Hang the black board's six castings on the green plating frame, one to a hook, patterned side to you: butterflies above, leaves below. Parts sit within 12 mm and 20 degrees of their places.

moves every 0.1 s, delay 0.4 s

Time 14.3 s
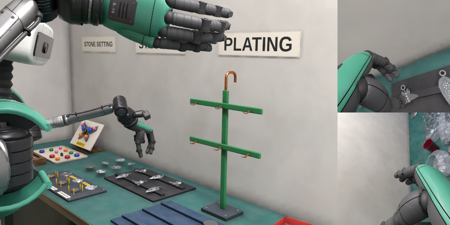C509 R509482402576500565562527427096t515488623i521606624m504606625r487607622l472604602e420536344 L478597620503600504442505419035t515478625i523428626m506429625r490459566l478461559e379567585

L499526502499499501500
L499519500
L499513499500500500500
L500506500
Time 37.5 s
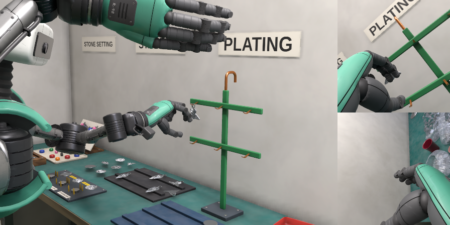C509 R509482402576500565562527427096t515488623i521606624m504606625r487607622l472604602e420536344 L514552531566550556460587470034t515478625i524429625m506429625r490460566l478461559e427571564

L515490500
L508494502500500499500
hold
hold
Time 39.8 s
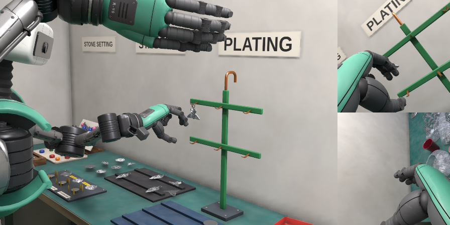C509 R509482402576500565562527427096t515488623i521606624m504606625r487607622l472604602e420536344 L504562536558566548447575461044t515482625i524424625m506424625r490460566l478461559e415575571

L496531538488502515500e471494513
L499532539488502515500
L503532541489502515500
L507532542489502515500
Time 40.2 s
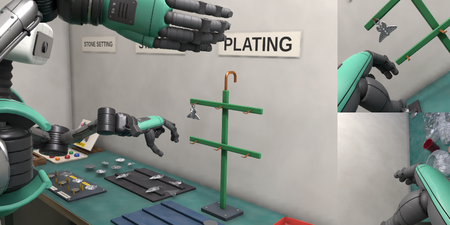C509 R509482402576500565562527427096t515488623i521606624m504606625r487607622l472604602e420536344 L498576551541585534430553452050t515485625i524421625m506421625r490460566l478461559e400575579

L512532541489502514500
L517531539489502513500
L520526534491501510500
L521521527494501507500
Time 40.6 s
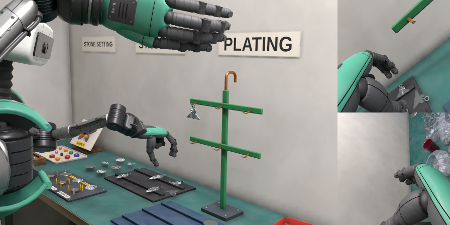C509 R509482402576500565562527427096t515488623i521606624m504606625r487607622l472604602e420536344 L497588565524595520421531447051t515486625i524420625m506420625r490460566l478461559e393573581

L518517520
L515512514500500501500
L509506507
hold
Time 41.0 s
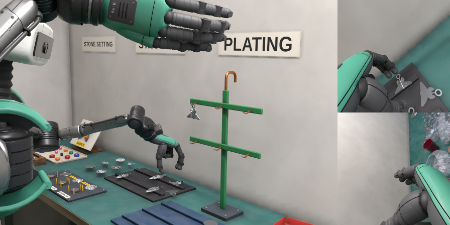C509 R509482402576500565562527427096t515488623i521606624m504606625r487607622l472604602e420536344 L503603583504600502416504446051t515486625i524420625m506420625r490460566l478461559e399573580

hold
hold
L499506501500496500500
L498512501500493500500
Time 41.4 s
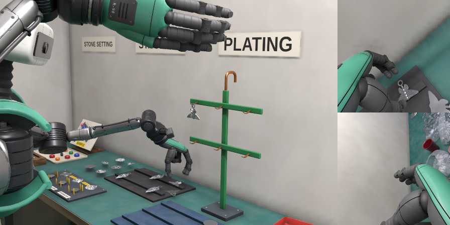C509 R509482402576500565562527427096t515488623i521606624m504606625r487607622l472604602e420536344 L509607588501600501416502446051t515486625i524420625m506420625r490460566l478461559e403574578

L498516501500493500500
L498516501500496500500
L499513500500498500500
L500509500e499500500
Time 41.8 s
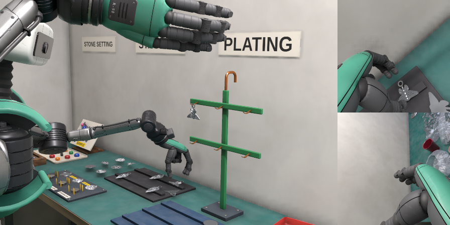C509 R509482402576500565562527427096t515488623i521606624m504606625r487607622l472604602e420536344 L508609588502600501418502443051t515486625i524420625m506420625r490460566l478461559e403575578

hold
hold
hold
L499500499
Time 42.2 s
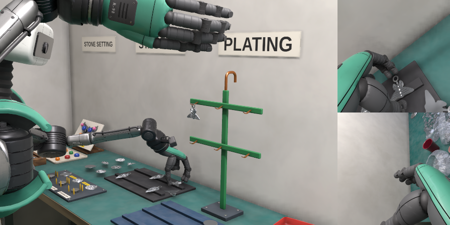C509 R509482402576500565562527427096t515488623i521606624m504606625r487607622l472604602e420536344 L508615588502600501421502439051t515486625i524420625m506420625r490460566l478461559e403576577

L498498499t500497500i500503500m500503500
L498498499t500495500i500505500m500505500
Lt500495500i500505500
Lt500495500i500505500m500505500
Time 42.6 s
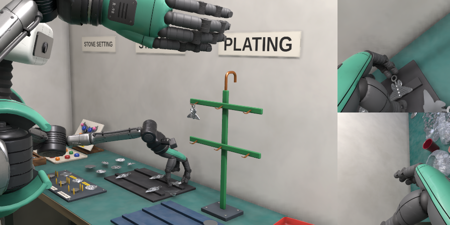C509 R509482402576500565562527427096t515488623i521606624m504606625r487607622l472604602e420536344 L508615588502600501421502438052t515486624i524420625m506420625r490460566l478461559e403576577

Lt501500500i500504500m500505500
Lt500497500i500502500m500501500r500500499
Lt501492498i500502499m500501499r500500497l501500498
hold
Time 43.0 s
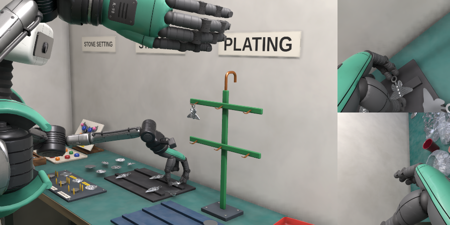C509 R509482402576500565562527427096t515488623i521606624m504606625r487607622l472604602e420536344 L507615588502600501421502438042t515482625i524425626m506425625r490460566l478461559e402576577

Lt500491499i499504499m500504499r500500497l501500497
Lt500494499r500500497
Ll500500498
Lt500492499i499505500r500500497l500500498
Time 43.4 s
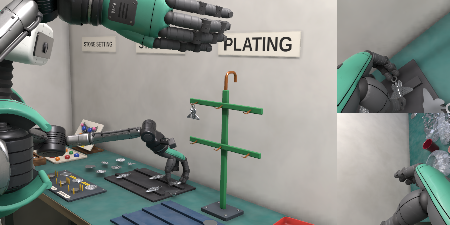C509 R509482402576500565562527427096t515488623i521606624m504606625r487607622l472604602e420536344 L507615588502600501421502439040t515480624i524425625m506425625r490460564l479461558e402576577

L500499500t500491499m501504499l500500498
L500498500r500500497l500499498
L500496500r499499498l500499498
L500495500l500499498
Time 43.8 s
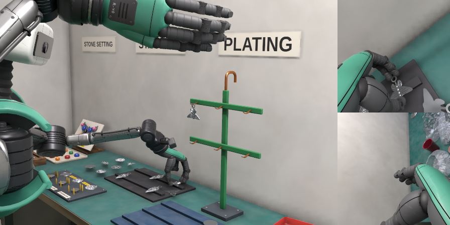C509 R509482402576500565562527427096t515488623i521606624m504606625r487607622l472604602e420536344 L507615588502600501421502439040t515481624i524426625m506426625r491460560l479460555e402576577

L500494500r500499499
L499493500
L499491500r500499499l500499499
L500491500
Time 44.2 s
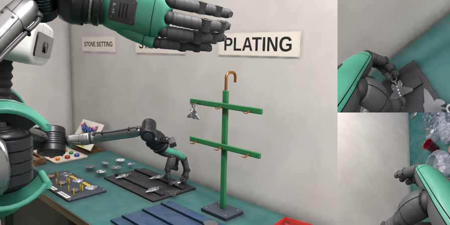C509 R509482402576500565562527427096t515488623i521606624m504606625r487607622l472604602e420536344 L507614588502600501421502439040t515480624i524426626m506426625r490459558l478459552e402576577

L500494500
Lr500499499
L500499500
hold
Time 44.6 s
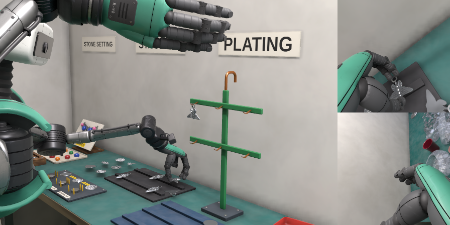C509 R509482402576500565562527427096t515488623i521606624m504606625r487607622l472604602e420536344 L507610588502600501421502438040t515480624i524426626m506426625r490458557l478458551e402575578

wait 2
L500497499
L500494499
L500489500
L498485499
L490481491501500499500
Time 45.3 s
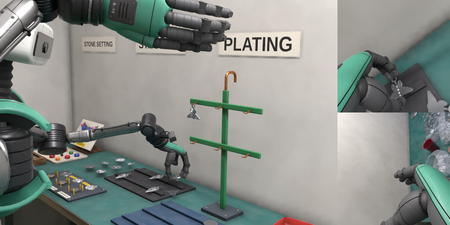C509 R509482402576500565562527427096t515488623i521606624m504606625r487607622l472604602e420536344 L507610588502600501421502438040t515480624i524426626m506426625r490457556l478458551e403574578

L482479482502500498500
L477475473505500495500
L476471466508500491500
L480468461510499488500e484496506
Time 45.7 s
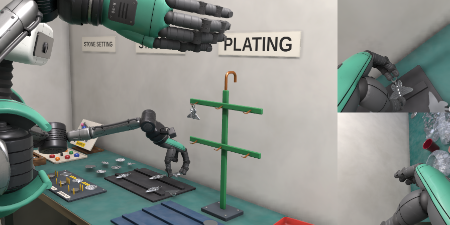C509 R509482402576500565562527427096t515488623i521606624m504606625r487607622l472604602e420536344 L507606588502600501421502438040t515480624i524426626m506426625r490457556l478458551e403573578

L485466458511499486500
L491466458512500486500
L495467458512500486500
L500467459512499485500
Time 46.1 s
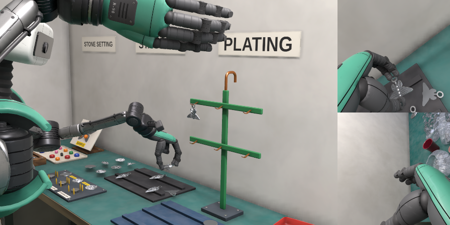C509 R509482402576500565562527427096t515488623i521606624m504606625r487607622l472604602e420536344 L498593575512599510422516439040t515480624i524426626m506426625r490457556l478458551e394572582

L504468461512499485500t502491499i499505499m500504499
L508469462512500485500
L510470463512500485500e534499485
L513471463512499485500e536496483
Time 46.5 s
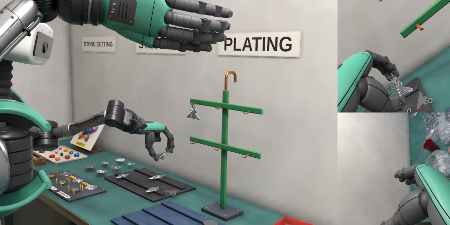C509 R509482402576500565562527427096t515488623i521606624m504606625r487607622l472604602e420536344 L495580560530592525428539443040t515480624i524426626m506426625r490457556l478458551e396572581

L517471464512499485500e537494480
L521470465512500485500e537492478
L524470466512500485500t500490498e535490477
L528472470511500486500e532488476
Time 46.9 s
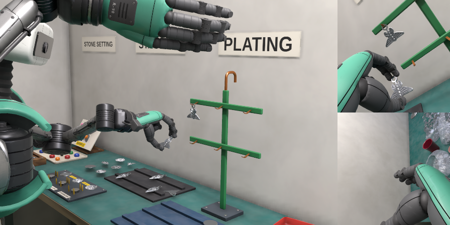C509 R509482402576500565562527427096t515488623i521606624m504606625r487607622l472604602e420536344 L499566544549577541440564452040t516481624i524427626m506426625r490457556l478458551e409574575

L531474474510500487500e527487477
L531480483508500490500e521489482
L530485491506501492500
L525492501503501495500
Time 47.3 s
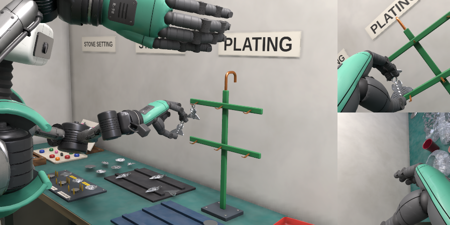C509 R509482402576500565562527427096t515488623i521606624m504606625r487607622l472604602e420536344 L510551528565552555459585467039t516480624i524426626m506426625r490457556l478458551e429569563

L518496506
L509498506
L503499502t499491499
hold
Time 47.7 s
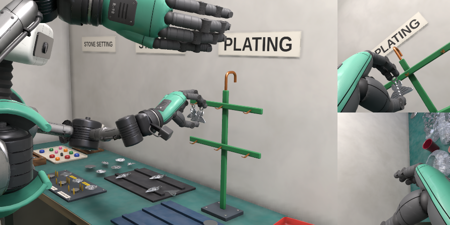C509 R509482402576500565562528427096t515488623i521606624m504606625r487607622l472604602e420536344 L522543522571538560471593477039t516480624i524426626m506426625r490457556l478458551e435566558

hold
L503502503
L506504505
L507504505
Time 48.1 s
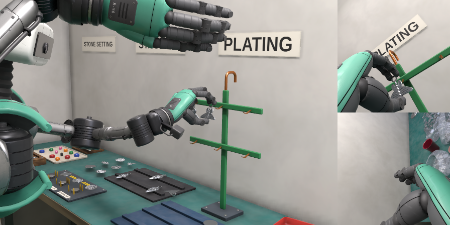C509 R509482402576500565562527427096t515488623i521606624m504606625r487607622l472604602e420536344 L527542523571536560472593477040t515480624i524426625m506426625r490457556l478458551e436565557

L506503505
L505503504501500499500
L504504504502500498500
L504504504503500497500t502491498
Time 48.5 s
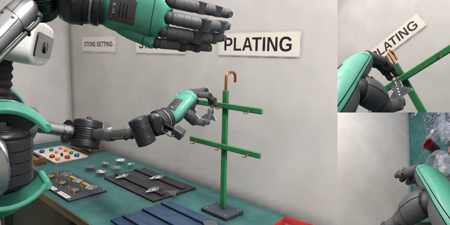C509 R509482402576500565562527427096t515488623i521606624m504606625r487607622l472604602e420536344 L529543525572536560472593477040t514480624i524427625m506426625r490457556l478458551e436566557

L505504504503500496500
L504502503
L502501502501500499500
hold
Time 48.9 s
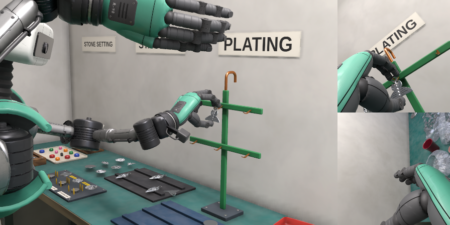C509 R509482402576500565562527427096t515488623i521606624m504606625r487607622l472604602e420536344 L531545526572533561474594479040t514480624i524427625m506426625r490457556l478458551e435566557

hold
Lt500493499i500504499m500503499
Lt500498500i500501500m500501500
Lt500501500i500499500m500499500
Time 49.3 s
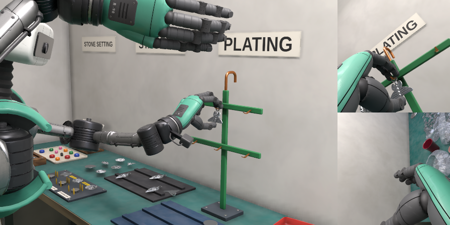C509 R509482402576500565562527427096t515488623i521606624m504606625r487607622l472604602e420536344 L533545528573529561477596482039t515480624i524426625m506426625r490457556l478458551e435567557

Lt500501500i499498500m500499500
Lt500502500i500498500m500498500
Lt500502500i500498500m500497500
Lt500505500i500494500m500494500r500501501l500501501
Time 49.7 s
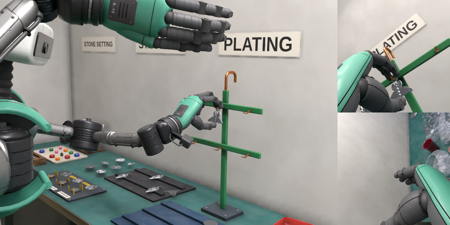C509 R509482402576500565562527427096t515488623i521606624m504606625r487607622l472604602e420536344 L533545528573529561477596482041t515481624i524426625m506426625r490457556l478458551e435567557

Lt500505500r500503503l500500503
Lr500502506l500501504
Ll501503504
L499500500r500500503l501502504
L496500498r500500502l501501504e500497501
